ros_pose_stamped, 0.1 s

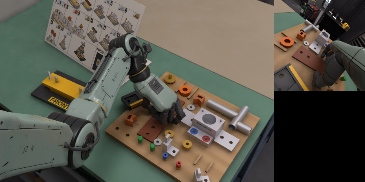R 639 -105 26, 0 0 -100, -28 -96 0, 37, tips 21 19 134, 20 98 135, 8 53 89, -13 49 79. Base. Camera 15 -265 819, 64 25 -73, 36 -93 -1
pose: {position: {x: 0.6388, y: -0.1052, z: 0.0264}, orientation: {x: 0.990, y: -0.139, z: -0.001, w: 0.002}}
gripper: {position: 0.0366}
thumb: {thumb_x: 0.0207, thumb_y: 0.0193, thumb_z: 0.1338}
index: {index_x: 0.0203, index_y: 0.0975, index_z: 0.1349}
middle: {middle_x: 0.0078, middle_y: 0.0525, middle_z: 0.0894}
ring: {ring_x: -0.0134, ring_y: 0.0486, ring_z: 0.0795}
base: {forward: 0.0000, left: 0.0000, turn_left: 0.000}

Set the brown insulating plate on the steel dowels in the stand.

pose: {position: {x: 0.6389, y: -0.1058, z: 0.0365}, orientation: {x: 0.991, y: -0.137, z: 0.001, w: 0.001}}
gripper: {position: 0.0358}
thumb: {thumb_x: 0.0197, thumb_y: 0.0182, thumb_z: 0.1357}
index: {index_x: 0.0203, index_y: 0.0947, index_z: 0.1374}
middle: {middle_x: 0.0078, middle_y: 0.0525, middle_z: 0.0896}
ring: {ring_x: -0.0132, ring_y: 0.0486, ring_z: 0.0794}
